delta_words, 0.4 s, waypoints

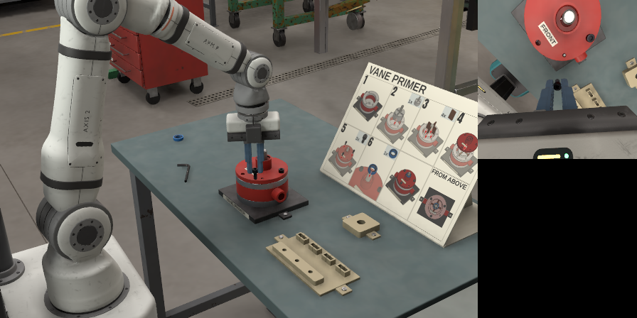R 7 646 1247, 1 100 -1, 100 -1 1, 12. Camera 1632, -2 45 89, 100 4 0

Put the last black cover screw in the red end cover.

R left 24 down 2 away 53 ccw 17 close 12
